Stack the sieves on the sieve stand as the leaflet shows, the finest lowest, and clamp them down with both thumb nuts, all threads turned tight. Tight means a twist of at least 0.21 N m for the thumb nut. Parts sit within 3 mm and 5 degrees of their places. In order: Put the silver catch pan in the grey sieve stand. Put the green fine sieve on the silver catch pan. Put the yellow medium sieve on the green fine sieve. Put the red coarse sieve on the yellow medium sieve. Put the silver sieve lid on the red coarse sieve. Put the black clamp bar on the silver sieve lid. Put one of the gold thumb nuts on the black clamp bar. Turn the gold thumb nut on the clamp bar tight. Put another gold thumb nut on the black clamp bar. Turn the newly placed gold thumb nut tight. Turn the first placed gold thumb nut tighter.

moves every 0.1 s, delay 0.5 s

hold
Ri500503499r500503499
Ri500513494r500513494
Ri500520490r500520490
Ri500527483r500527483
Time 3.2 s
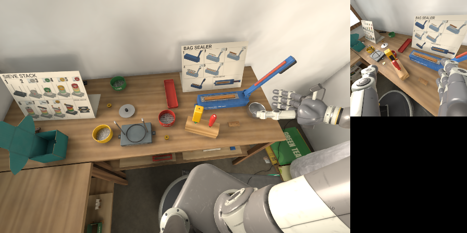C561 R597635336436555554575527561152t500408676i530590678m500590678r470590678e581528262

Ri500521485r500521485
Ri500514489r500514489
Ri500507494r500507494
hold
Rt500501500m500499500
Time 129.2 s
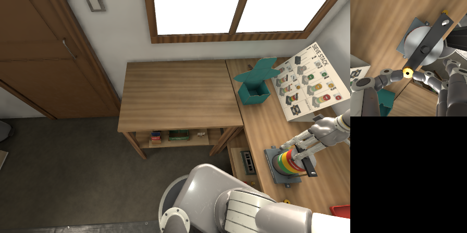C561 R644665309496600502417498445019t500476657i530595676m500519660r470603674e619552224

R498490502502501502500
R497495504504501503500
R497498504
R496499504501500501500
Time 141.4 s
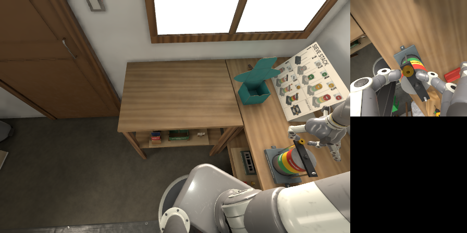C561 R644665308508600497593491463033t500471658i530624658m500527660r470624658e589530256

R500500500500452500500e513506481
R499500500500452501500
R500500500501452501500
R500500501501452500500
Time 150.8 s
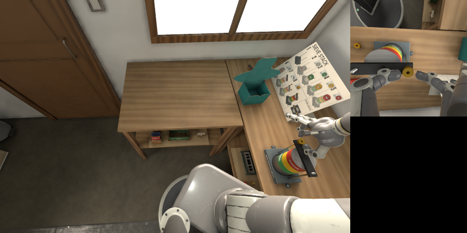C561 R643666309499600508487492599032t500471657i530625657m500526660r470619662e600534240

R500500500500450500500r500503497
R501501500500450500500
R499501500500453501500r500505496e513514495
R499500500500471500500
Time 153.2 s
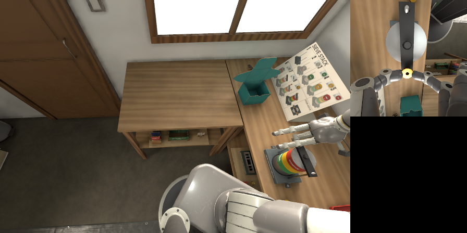C561 R643667308491600501401491509020t500475657i530621660m500518661r470621660e616547230

R501500499500549500500i500498501m500486493r500493504
R501500499500548500500t500508497i500495503r500494504
R501500499500548500500t500508496i500492505m500485492r500494504
R501501499499548500500t500509496i500492505m500484491r500494503
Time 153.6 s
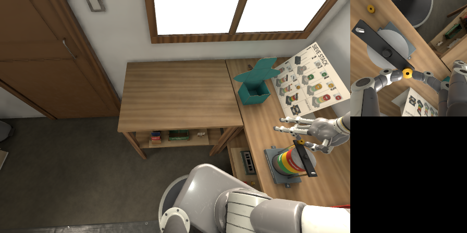C561 R643667309493600506429491569019t500475658i530614666m500518661r470614665e609541233

R501501499499547500500i500492505m500483491r500494503
R501501498500547500500i500493504m500482490r500495503e488495514
R501501498500547500500t500510495i500494503r500496502
R500501498499548500500
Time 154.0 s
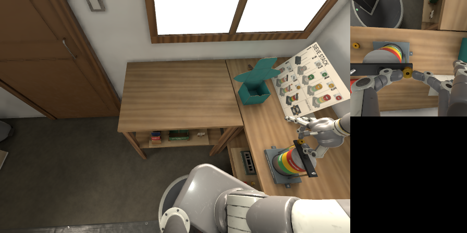C561 R643667309500600509506491599019t500475658i530612667m500518661r470606670e600534241

R500501498499548500500i500496502r500497501
R500501497500547500500i500496502r500498501
R499501497500547500500e496500512
R499501497499549500500
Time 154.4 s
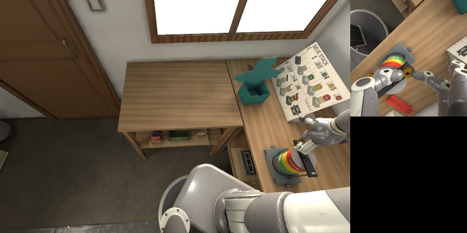C561 R644667309506600507571491569019t500475658i530602673m500518661r470599674e593531248

R499500497499551500500
R498501498499552500500
R498501498500552500500
R498500498500552500500e501503509
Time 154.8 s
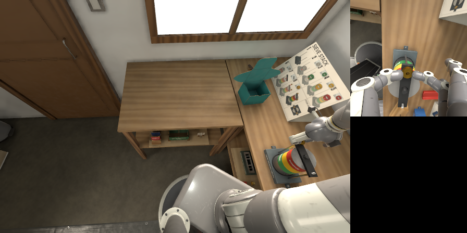C561 R644667309509600501600491503019t500475658i530597675m500518661r470596676e589530256

R498501498499553500500
R498501499499553500500
R498501499500552500500
R498501500500552501500
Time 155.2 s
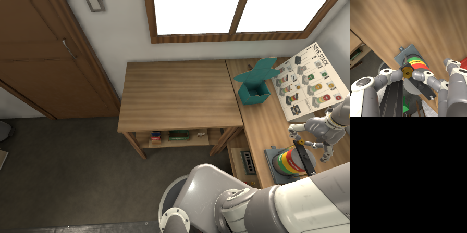C561 R644667308507600495579491440019t500475658i530596676m500518661r470595676e588530262

R498500500500552501500e501503506
R498500500499538500500
R499500500499516500500
hold
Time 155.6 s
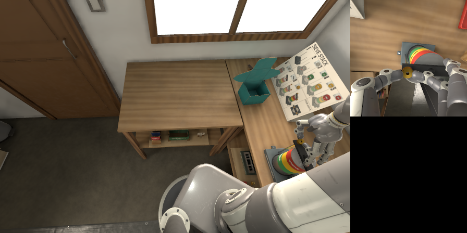C561 R643667308501600491500491400019t500475658i530596676m500518661r470595676e587532266

hold
Rt500507497i500499500m500487494
R499499500500499500500t500502499i500499500m500496498
R499499500500497500500t500499500i500501500m500501500
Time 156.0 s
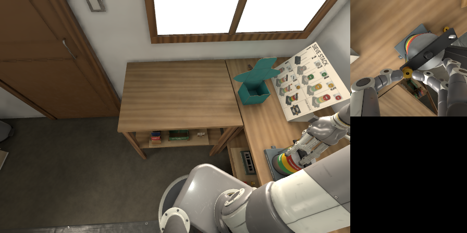C561 R643667308494600494434491426019t500475658i530596676m500518661r470595676e587532269

R499499500500491500500t500498500i500501500m500503500
R499498500500473500500t500496500m500504500
R500499500500455500500t500495500i500502499m500506500r500502499
R501500500500447500500i500515492m500507499r500515492
R501500500500446500500t500499500i500520488r500517491e502498489
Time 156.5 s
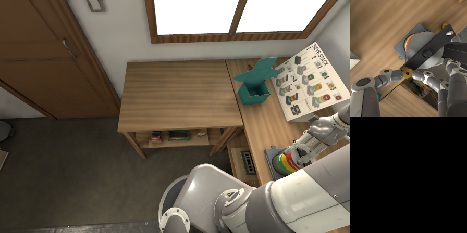C561 R643667308494600493432491427019t500475658i530594676m500518661r470595676e587532269

R500499500500447500500i500520487r500516490
R501499500500447500500i500512491r500515489
R500500501500447500500i500509492r500513490
R500501500500447501500
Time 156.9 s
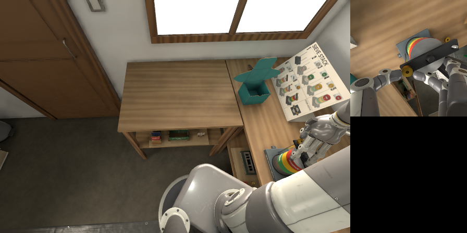C561 R643666308497600492465491407026t500472658i530596676m500521661r470595676e587532268

R500500500500448501500i500503497
R500499500501450500500i500506495e504498484
R500499500501451500500r500501499
R501500499500452500500i500507493
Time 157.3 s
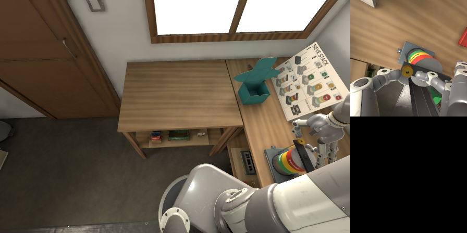C561 R643666308504600492537491407032t500471658i530617664m500527660r470613666e587531264

R500500501500453501500i500503497
R500500501500453501500i500502498
R500500500501454500500
R500500499501454500500i500505496e512504482
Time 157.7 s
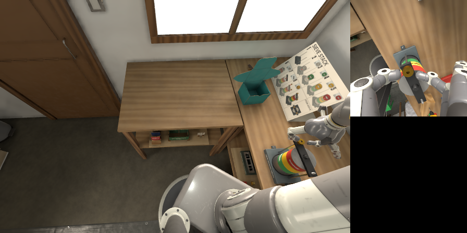C561 R643666308509600497596491472032t500471658i530618663m500527660r470624658e588530258

R499500500500454501500
R500501500500453501500i500502498
R500501500500452500500
R500500500500452500500
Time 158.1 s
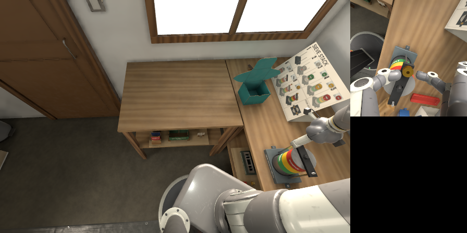C561 R644666309508600503589491545032t500471658i530621660m500527660r470624657e590530252

R500500500500452500500e520513481
R500500500500452501500
R500500499500451501500e521516482
R499500500500450500500
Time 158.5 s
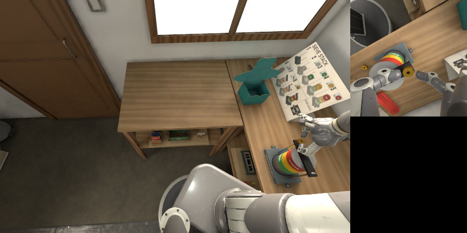C561 R643666309503600508537491593032t500471658i530625656m500527660r470624657e596532245

R499501500500450500500
R500500501500450500500
R500500500500450501500
R500500499500449501500
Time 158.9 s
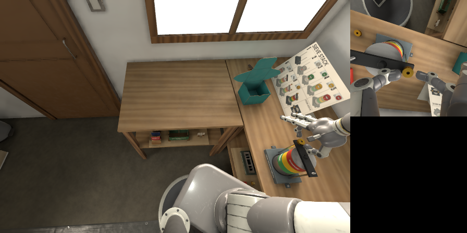C561 R643666309497600508464491593032t500471658i530625657m500527660r470624657e604537237

R500500500500449500500e515514495
R500501500500458500500
R500501500500479500500e507507497
R499500500500495500500
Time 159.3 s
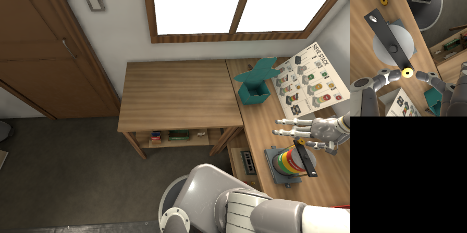C561 R643666309492600504409492540032t500471658i530625657m500527660r470624657e611543232

hold
hold
R500501501t500505500m500495500
R500502501
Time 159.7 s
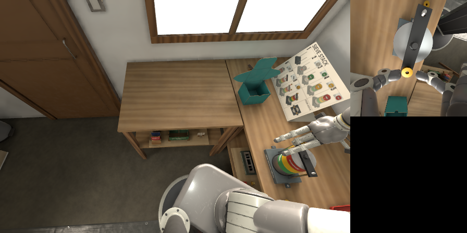C561 R643666308491600497406491468032t500471658i530625657m500527660r470624657e617548230

Rm500495500
R500501500t500503500m500495500
Rt500498500m500495500
R499501499500501500500m500495500
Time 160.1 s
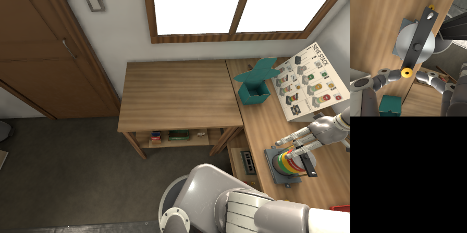C561 R643666308492600497407491463032t500471658i530625657m500527660r470624657e618549230

R499501499500507500500m500495500
R500500500500517500500m500495500
R500500500500532500500t500503499i500499501m500497498
R501500501500544500500t500505498i500495504m500496497r500496504
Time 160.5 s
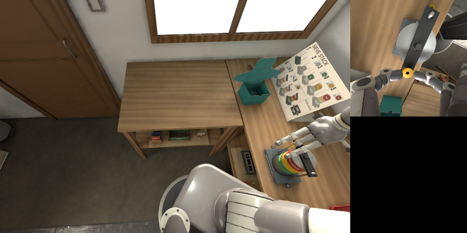C561 R643667308492600497407491464023t500475658i530625657m500521660r470624657e618549230

R501500501499549500500i500494505r500493506e491491501
R501500501499550500500t500505499i500493505m500493497
R501500500500550500500t500505499i500493506m500491496
R500500500500549499500i500493505m500490495r500495504
